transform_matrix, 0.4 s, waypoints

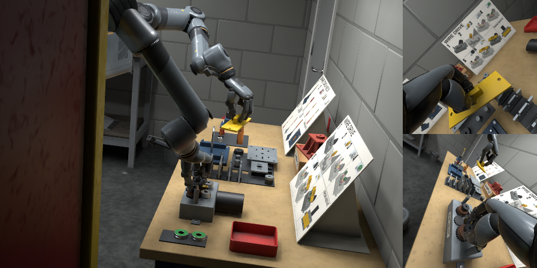R 498 -197 938, 3 11 -99, 24 96 12, 17, tips 16 31 123, 25 64 125, 6 64 125, -14 43 57. L 506 192 1045, 0 0 -100, -100 5 0, 7, tips 17 -34 123, 24 -58 125, 6 -57 125, -14 -43 56. Base. Camera 929 -1528 1534, -29 91 -30, 94 33 10
right matrix: -0.970 0.241 0.031 0.498 0.243 0.964 0.112 -0.197 -0.003 0.116 -0.993 0.938; gripper: 0.017; thumb: 0.016 0.031 0.123; index: 0.025 0.064 0.125; middle: 0.006 0.064 0.125; ring: -0.014 0.043 0.057
left matrix: -0.048 -0.999 0.004 0.506 -0.999 0.048 -0.005 0.192 0.005 -0.005 -1.000 1.045; gripper: 0.007; thumb: 0.017 -0.034 0.123; index: 0.024 -0.058 0.125; middle: 0.006 -0.057 0.125; ring: -0.014 -0.043 0.056
base: 0.000 0.000 0.000

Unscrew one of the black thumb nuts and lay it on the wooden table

right matrix: -0.975 0.219 0.029 0.498 0.221 0.969 0.112 -0.197 -0.003 0.116 -0.993 0.938; gripper: 0.018; thumb: 0.016 0.030 0.123; index: 0.025 0.066 0.125; middle: 0.006 0.066 0.124; ring: -0.013 0.043 0.057
left matrix: -0.048 -0.999 0.004 0.506 -0.999 0.048 -0.005 0.191 0.005 -0.004 -1.000 1.045; gripper: 0.000; thumb: 0.023 -0.073 0.102; index: 0.022 -0.032 0.112; middle: 0.006 -0.037 0.113; ring: -0.013 -0.043 0.056
